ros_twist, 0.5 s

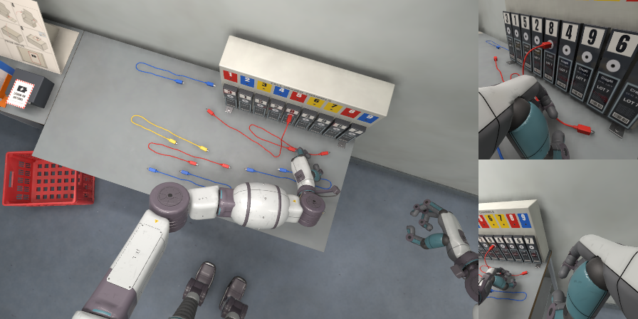R 652 -404 263, -8 59 -80, 100 5 -7, 13, tips 24 34 133, 26 82 135, 9 54 93. L 749 -101 25, 54 -27 -80, -46 -89 -1, 13, tips 24 -34 133, 26 -82 135, 9 -54 93. Base. Camera 463 57 1286, 14 7 -99, 43 -90 -1

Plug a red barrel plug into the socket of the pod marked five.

right_twist: {linear: {x: 0.000, y: 0.000, z: 0.000}, angular: {x: 0.00, y: 0.00, z: 0.00}}
right_gripper: {position: 0.013}
right_thumb: {thumb_x: 0.000, thumb_y: 0.000, thumb_z: 0.000}
right_index: {index_x: 0.000, index_y: 0.000, index_z: 0.000}
right_middle: {middle_x: 0.000, middle_y: 0.000, middle_z: 0.000}
left_twist: {linear: {x: 0.007, y: -0.001, z: 0.012}, angular: {x: 0.00, y: 0.00, z: -0.12}}
left_gripper: {position: 0.014}
left_thumb: {thumb_x: 0.000, thumb_y: 0.000, thumb_z: 0.000}
left_index: {index_x: 0.000, index_y: 0.000, index_z: 0.000}
left_middle: {middle_x: 0.000, middle_y: 0.000, middle_z: 0.000}
cmd_vel: {linear: {x: 0.000, y: 0.000}, angular: {z: 0.000}}
